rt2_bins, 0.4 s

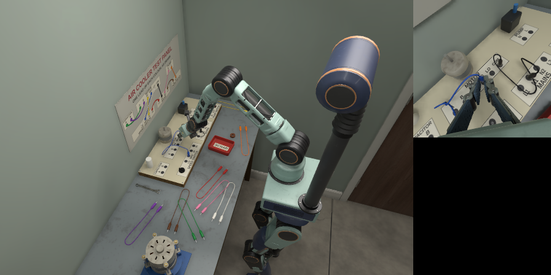R 616 -215 83, 52 -32 -80, -55 -84 -2, 11. Base. Camera 89 813 1245, 24 -65 -72, -95 -32 -2

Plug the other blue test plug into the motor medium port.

0 128 128 121 130 125 128 255 128 128 128
